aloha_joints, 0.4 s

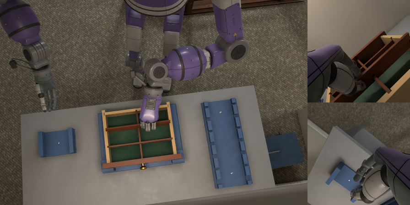R joints 34 75 -56 110 28 -31 -138, 468 -334 111, 94 27 -20, -17 -15 -97, 16, tips 15 31 125, 22 62 125, 4 62 125, -12 63 122. L joints 37 27 -59 114 -17 -76 66, 463 54 106, 35 3 -94, -94 -1 -35, 0, tips 16 -42 124, 21 -59 127, 3 -55 125, -13 -51 121. Torso joints 515. Base. Camera 622 112 1193, -22 -4 -98, -16 99 0
[0.649, 0.479, -1.032, 1.986, -0.297, -1.330, 1.149, 0.00, 0.016, -0.042, 0.124, 0.021, -0.059, 0.127, 0.003, -0.055, 0.125, -0.013, -0.051, 0.121, 0.590, 1.302, -0.973, 1.924, 0.487, -0.538, -2.405, 0.17, 0.015, 0.031, 0.125, 0.022, 0.062, 0.125, 0.004, 0.062, 0.125, -0.012, 0.063, 0.122, 0.515, 0.000, 0.000, 0.000]

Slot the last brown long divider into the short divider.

[0.702, 0.477, -1.010, 1.968, -0.128, -1.370, 1.109, 0.00, 0.014, -0.061, 0.115, 0.021, -0.048, 0.124, 0.004, -0.049, 0.123, -0.012, -0.047, 0.120, 0.589, 1.302, -0.973, 1.924, 0.486, -0.537, -2.405, 0.17, 0.015, 0.031, 0.125, 0.022, 0.063, 0.125, 0.004, 0.062, 0.125, -0.012, 0.063, 0.122, 0.515, 0.000, 0.000, 0.000]
